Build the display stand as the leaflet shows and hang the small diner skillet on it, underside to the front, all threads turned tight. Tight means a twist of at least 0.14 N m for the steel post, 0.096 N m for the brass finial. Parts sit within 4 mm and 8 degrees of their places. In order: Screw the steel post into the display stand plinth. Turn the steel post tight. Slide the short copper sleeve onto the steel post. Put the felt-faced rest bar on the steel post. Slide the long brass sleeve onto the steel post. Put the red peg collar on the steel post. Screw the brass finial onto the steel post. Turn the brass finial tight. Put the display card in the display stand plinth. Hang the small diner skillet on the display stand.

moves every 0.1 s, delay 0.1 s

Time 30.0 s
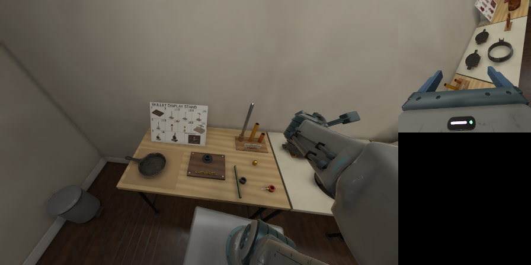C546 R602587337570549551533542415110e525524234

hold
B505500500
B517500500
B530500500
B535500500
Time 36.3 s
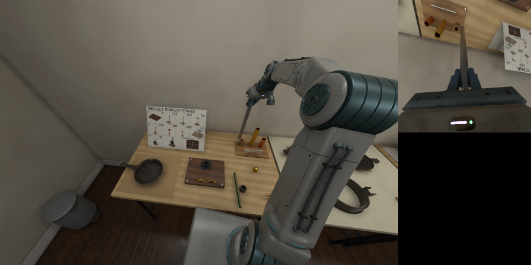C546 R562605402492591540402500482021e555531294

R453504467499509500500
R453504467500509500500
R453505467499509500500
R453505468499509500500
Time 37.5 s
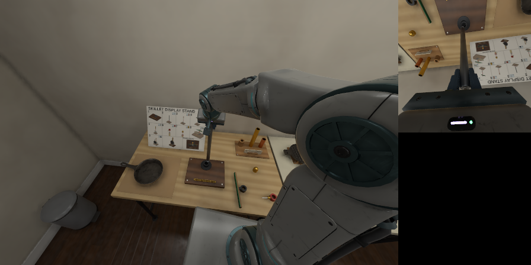C546 R509612365507592539402500518021e537522269

hold
R499499499
hold
hold
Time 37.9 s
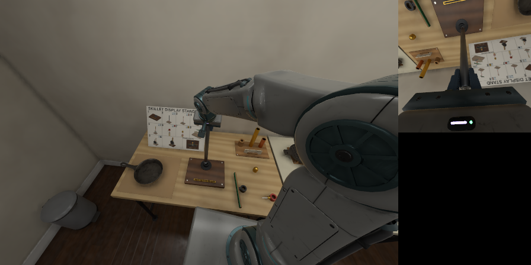C546 R508612364508592539402500519021e536522269

hold
R502504501
R504509501
R504512501
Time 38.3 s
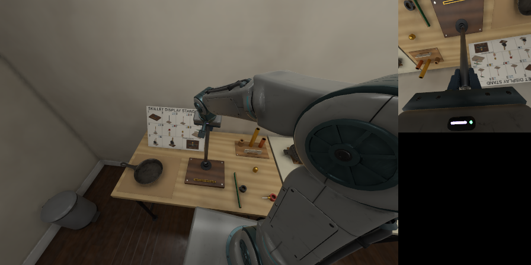C546 R508614365508592539402500519021e536522270

R502511500
R500510499
R500508500
R500504500
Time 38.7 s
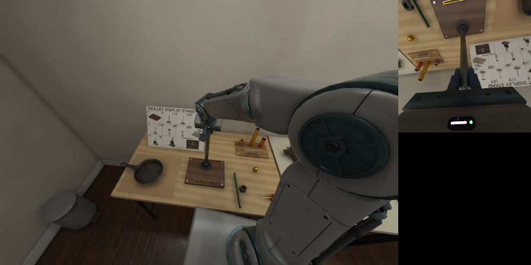C546 R509618365508592539402500519021e536523272

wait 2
R500499501
hold
R500500501501500500513
hold
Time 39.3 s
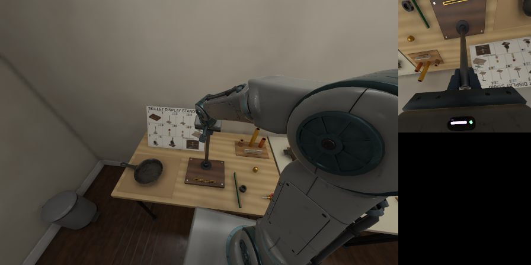C546 R509619365508592539402500519021e536523272

hold
hold
R500501499498500501500
R500501499494500501500
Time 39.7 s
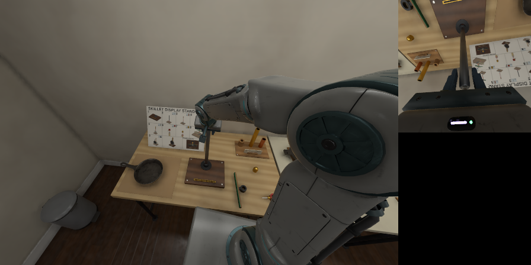C546 R509619365508592539402500519034e536523273

R500501499489500502500
R500502498484500503500
R500501497482500504500
R499501496481500504500
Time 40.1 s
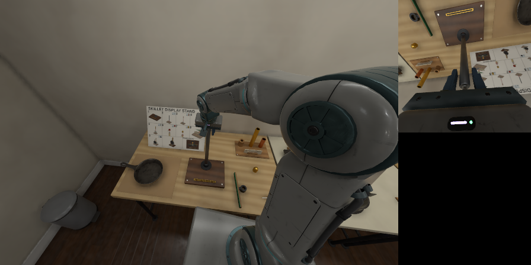C546 R509619364504598520402500519034e537524279

R499501496483500503500
R499500497486500503500
R500500498491500502500
hold
